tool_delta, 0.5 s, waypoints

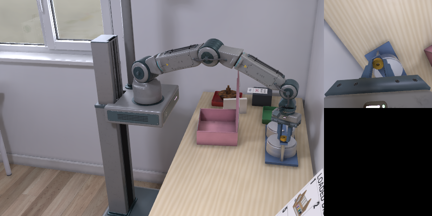R 487 823 1380, 0 100 -1, -76 0 65, 29. Base. Camera 958, -2 43 90, 100 5 0

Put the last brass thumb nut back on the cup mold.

R499499501500499638490 B500500500
